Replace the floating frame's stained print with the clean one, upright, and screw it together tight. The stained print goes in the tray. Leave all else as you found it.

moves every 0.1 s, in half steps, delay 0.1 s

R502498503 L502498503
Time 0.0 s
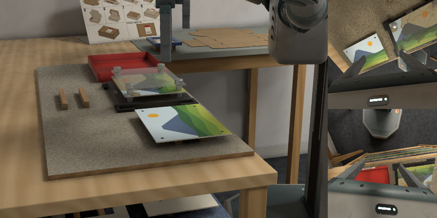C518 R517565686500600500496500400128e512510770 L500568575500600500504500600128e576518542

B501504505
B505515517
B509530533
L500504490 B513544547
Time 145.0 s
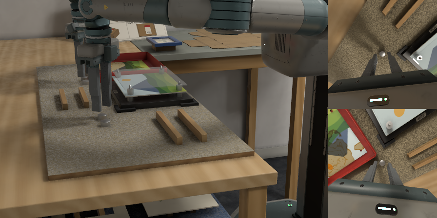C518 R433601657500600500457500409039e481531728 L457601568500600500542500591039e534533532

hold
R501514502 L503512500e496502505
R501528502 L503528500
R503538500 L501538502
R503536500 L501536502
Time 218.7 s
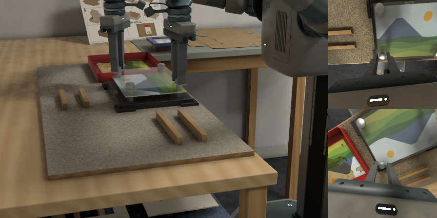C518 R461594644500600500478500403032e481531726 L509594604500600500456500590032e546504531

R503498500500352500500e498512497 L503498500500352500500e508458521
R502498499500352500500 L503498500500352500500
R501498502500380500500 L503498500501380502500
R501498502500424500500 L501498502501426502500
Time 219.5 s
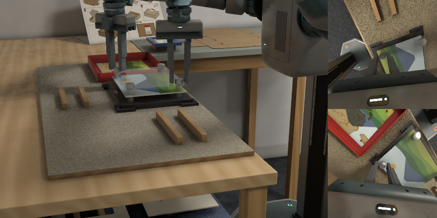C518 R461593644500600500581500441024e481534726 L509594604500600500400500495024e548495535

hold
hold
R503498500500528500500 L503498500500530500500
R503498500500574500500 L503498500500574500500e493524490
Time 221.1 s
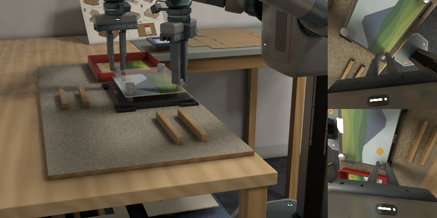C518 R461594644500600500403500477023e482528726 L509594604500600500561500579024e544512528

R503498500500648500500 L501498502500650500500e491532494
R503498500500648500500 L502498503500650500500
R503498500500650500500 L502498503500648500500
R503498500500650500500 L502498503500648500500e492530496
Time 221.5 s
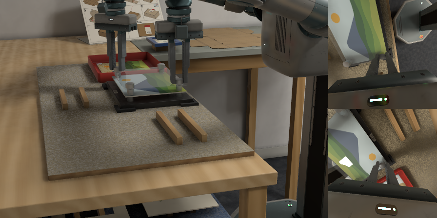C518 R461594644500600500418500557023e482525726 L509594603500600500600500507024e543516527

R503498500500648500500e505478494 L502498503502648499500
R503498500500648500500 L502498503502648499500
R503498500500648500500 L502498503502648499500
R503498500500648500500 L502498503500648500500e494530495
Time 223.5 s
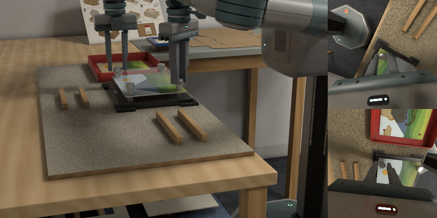C518 R461594644500600500598500522037e485513725 L509594604500600500438500421037e541529525

hold
hold
R501484502 L503484500
R501460502500500500508 L503460500500500500508
R503436508 L504438495
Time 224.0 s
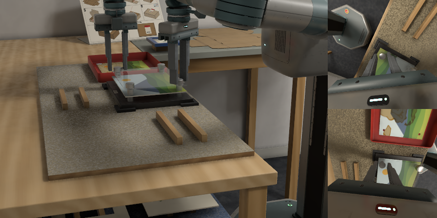C518 R461593644500600500598500522038e486513724 L509593604500600500438500421039e541529525

R503424518500500500532 L502424486500500500533
R501424546 L504424458
R499432579500500500536 L505430423499500498536e556474458
R497438607 L505440393
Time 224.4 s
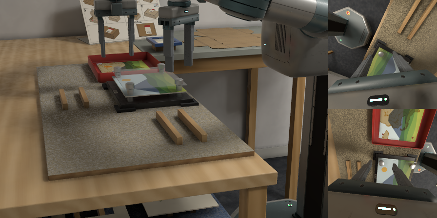C518 R461581648500600500598500521092e488508727 L509581600500600500438500421092e543524524

R498446622500500500521 L507446378500500500520
R498454614 L509454384
R498464597 L508464401
R498476567 L506476432
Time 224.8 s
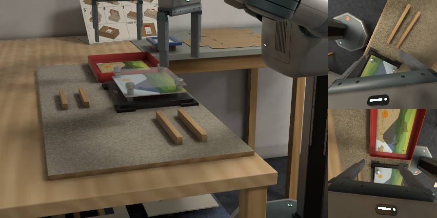C518 R460573666500600499598501522128e493505744 L509573581500600501438501422128e556522514

R500488539 L502486462
hold
hold
hold
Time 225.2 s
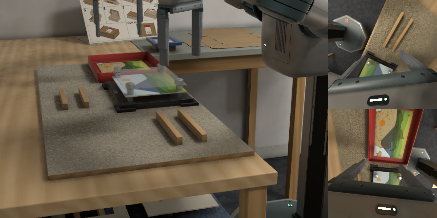C518 R460571673500600500598500522128e495505751 L509571574500600501438501422128e561523510

hold
hold
hold
hold
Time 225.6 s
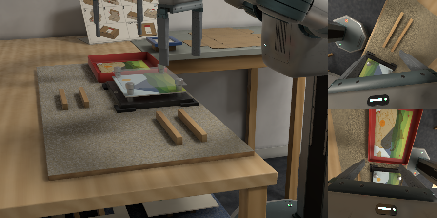C518 R460571673500600500598500522128e495505751 L509571574500600500438500422128e561523510

hold
hold
hold
hold
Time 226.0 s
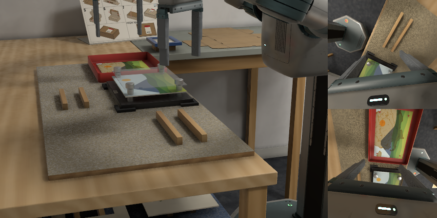C518 R460571673500600500598500522128e495505751 L509571574500600500438500422128e561523510

done
